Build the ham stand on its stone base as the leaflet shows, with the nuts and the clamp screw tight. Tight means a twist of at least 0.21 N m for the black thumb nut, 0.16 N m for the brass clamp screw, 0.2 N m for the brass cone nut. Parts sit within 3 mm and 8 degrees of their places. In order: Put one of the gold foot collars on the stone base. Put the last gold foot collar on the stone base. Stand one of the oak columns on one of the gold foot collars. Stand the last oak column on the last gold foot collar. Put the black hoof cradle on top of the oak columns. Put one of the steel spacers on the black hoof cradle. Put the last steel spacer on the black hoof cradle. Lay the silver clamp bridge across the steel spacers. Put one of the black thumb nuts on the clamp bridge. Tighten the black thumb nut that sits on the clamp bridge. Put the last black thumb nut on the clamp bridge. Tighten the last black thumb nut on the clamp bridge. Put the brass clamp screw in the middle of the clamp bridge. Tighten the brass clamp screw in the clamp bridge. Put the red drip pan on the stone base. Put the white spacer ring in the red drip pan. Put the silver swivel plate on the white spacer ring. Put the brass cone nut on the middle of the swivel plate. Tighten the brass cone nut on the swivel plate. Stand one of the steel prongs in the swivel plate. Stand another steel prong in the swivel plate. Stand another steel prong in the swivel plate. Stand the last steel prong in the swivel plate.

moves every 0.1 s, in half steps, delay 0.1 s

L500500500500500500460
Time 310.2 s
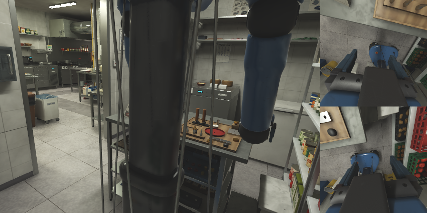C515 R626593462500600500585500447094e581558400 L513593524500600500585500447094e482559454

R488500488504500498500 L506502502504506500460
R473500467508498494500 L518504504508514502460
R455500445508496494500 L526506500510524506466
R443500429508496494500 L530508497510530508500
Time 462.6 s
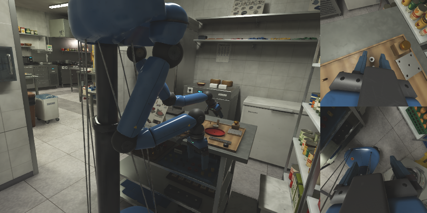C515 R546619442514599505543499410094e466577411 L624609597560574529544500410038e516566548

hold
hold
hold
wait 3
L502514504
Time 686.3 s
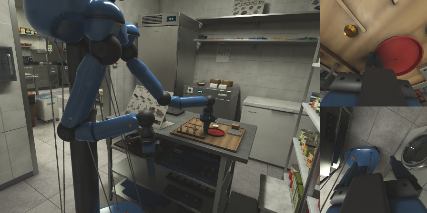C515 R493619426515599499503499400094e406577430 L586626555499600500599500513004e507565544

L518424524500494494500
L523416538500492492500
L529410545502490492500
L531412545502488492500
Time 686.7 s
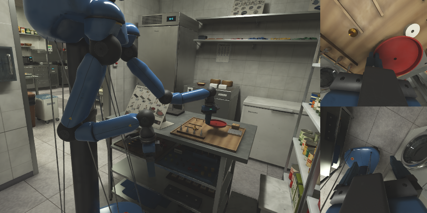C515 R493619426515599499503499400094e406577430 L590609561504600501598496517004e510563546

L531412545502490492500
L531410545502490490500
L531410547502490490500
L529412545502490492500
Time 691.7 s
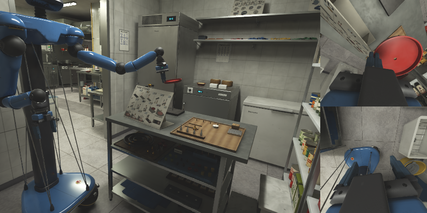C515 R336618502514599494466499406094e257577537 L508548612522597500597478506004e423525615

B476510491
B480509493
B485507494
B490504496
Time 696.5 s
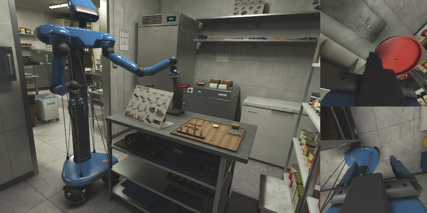C515 R345619591511599491442499419094e278577647 L538566665515599497598485489004e456537685

L483580562502486508500
L481582562502486508500
L481580562500486510500
L483576558500488508500
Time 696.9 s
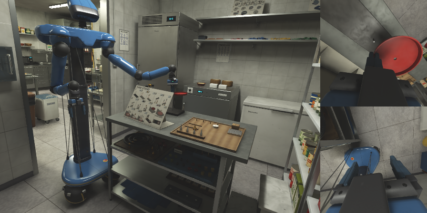C515 R345619591511599491442499419094e278577647 L534585678508600499600492500004e452546692

L485572554502488508500
L487564544502490506500
L491552532500492504500
L494536518
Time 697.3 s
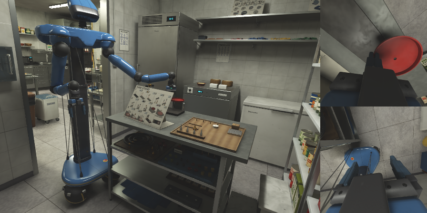C515 R345619591511599491442499419094e278577647 L530602690501600500600499509004e451550698

L496524508
L498512502
hold
hold
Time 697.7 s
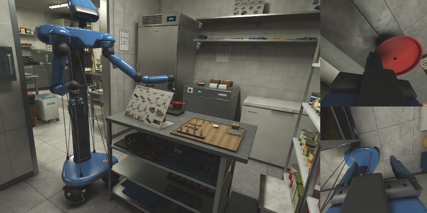C515 R345619591511599491442499419094e278577647 L529608693500600500599500511004e450551699

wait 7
L500496500
hold
hold
hold
L490496480500498502500
L481496462500498504500
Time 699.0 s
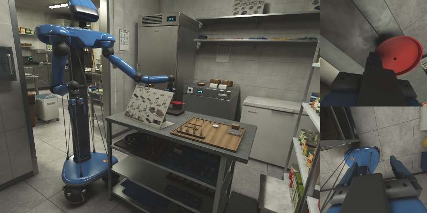C515 R345619591511599491442499419094e278577647 L529608692500600500599500511004e450551699

L475496454500500506500
L473494451500502506500
L475492452498502506500
L475494456498500506500
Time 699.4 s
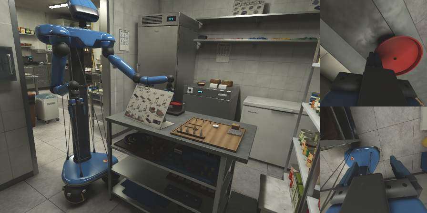C515 R345619591511599491442499419094e278577647 L524607682495600500599505511004e448552695

L483500470500500504500
L490506484500500502500
L496508492
L498508496500500500500
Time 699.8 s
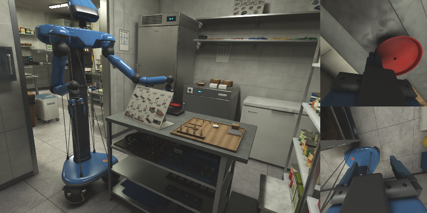C515 R345619591511599491442499419094e278577647 L521608676491600499599509511004e447553691

L500508500
L500508500
hold
L500502500
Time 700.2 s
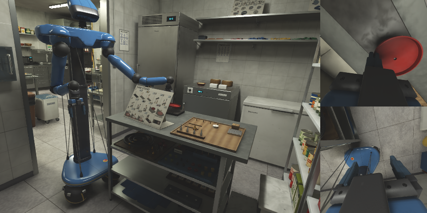C515 R345619591511599491442499419094e278577647 L520610676491600499599509511004e447553691

hold
hold
L502502502
L504508502
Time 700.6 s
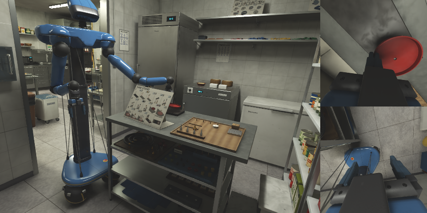C515 R345619591511599491442499419094e278577647 L521610676491600499599509511004e447553691

L504512502
L504514500
L504510500
hold
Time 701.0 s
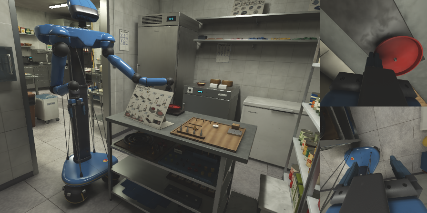C515 R345619591511599491442499419094e278577647 L520613676491600499599509511004e448552691

hold
L504504502500500494500
L502508502500500490500
L502512500502500490500
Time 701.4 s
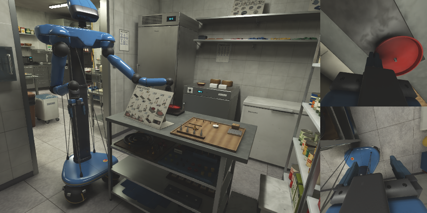C515 R345619591511599491442499419094e278577647 L520614676493600499599507510004e447553691

L502512500502498490500
L500510500500498490500
L500510502500500490500
L500520502
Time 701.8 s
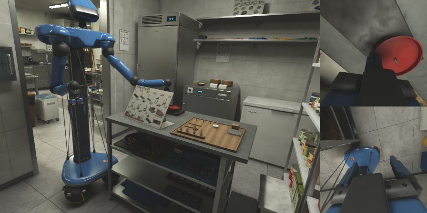C515 R345619591511599491442499419094e278577647 L520616676500600500599500511004e442558692

L500528500500500496500
L502526500
L500518500
hold
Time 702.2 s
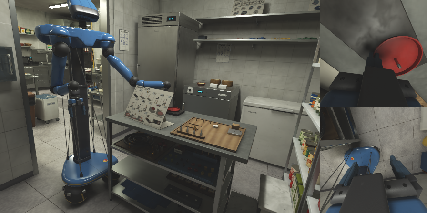C515 R345619591511599491442499419094e278577647 L520622676502600500599498511004e441560692

hold
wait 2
L500502502500500500510
hold
hold
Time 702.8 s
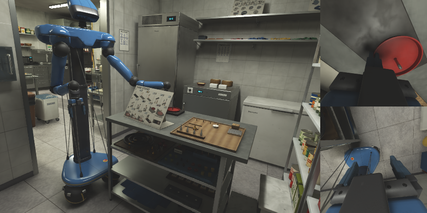C515 R345619591511599491442499419094e278577647 L520622676502600500599498511004e441560692

hold
hold
hold
L500498498
hold
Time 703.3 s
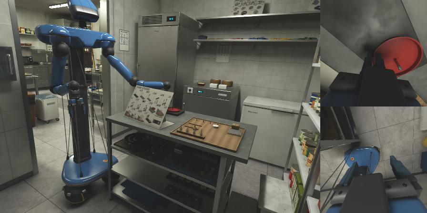C515 R345619591511599491442499419094e278577647 L520623676502600500599498511014e441560692

hold
hold
L500472500500500500540
L502444500500500500540
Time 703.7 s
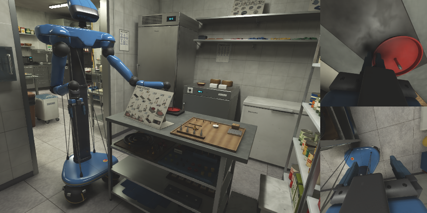C515 R345619591511599491442499419094e278577647 L520622676502600500599498511014e441560692

L512424498500500496540
L524412496500500494540
L532406493498500492535
L536406493498500492500
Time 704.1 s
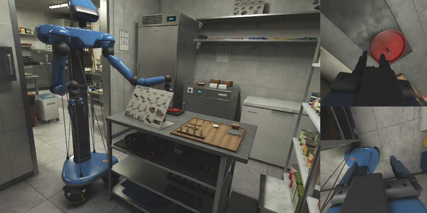C515 R345619591511599491442499419094e278577647 L524604675506600500599494511044e443558691

L536408493498500492500
L536406493498500490500
L536404493498500490500
L536404493498500490500
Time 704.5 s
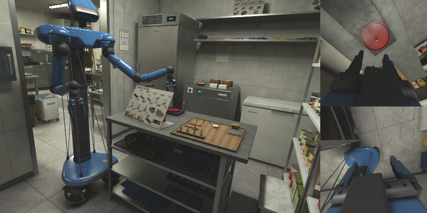C515 R345619591511599491442499419094e278577647 L532584673513599498599487511058e449550690

L536404493498500490500
L534406493498500490500
L534408493498500490500
L534410495498500492500
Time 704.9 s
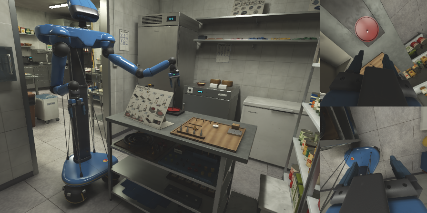C515 R345619591511599491442499419094e278577647 L540563672521598497597480511058e456539688

L528426495498500494500
L518446496498500494500
L510472498
L504490500
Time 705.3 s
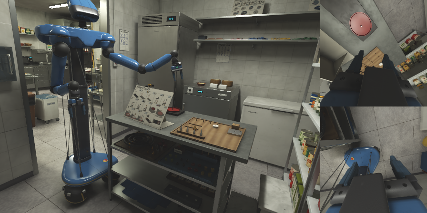C515 R345619591511599491442499419094e278577647 L545548671525597495596475511058e461528688

hold
hold
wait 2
L498502500
hold
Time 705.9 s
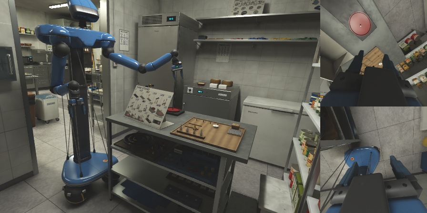C515 R345619591511599491442499419094e278577647 L546548671525597495596475511058e461528688

hold
hold
B501498501
B502491503
B504481506
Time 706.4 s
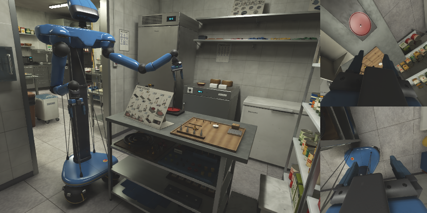C515 R345618591511599490442499419094e278577646 L545548671525597495596475512058e461528687

B507472509
B509463512
B511455515
B513448517
